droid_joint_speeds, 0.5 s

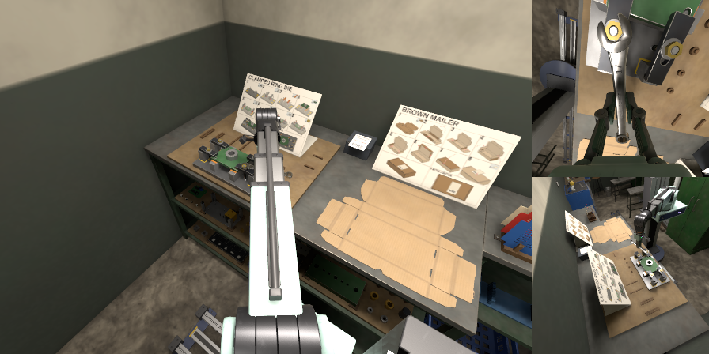R joints 54 96 85 85 0 -95 109, 417 -509 122, 0 -1 -100, 29 -96 1, 17. Torso joints 658. Base. Camera 1 102 792, 41 -59 -70, -83 -56 0

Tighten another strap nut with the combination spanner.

[-0.04, 0.01, -0.020, -0.020, 0.01, -0.02, 0.55, 0.91, 0.000, 0.000, 0.000, 0.000]
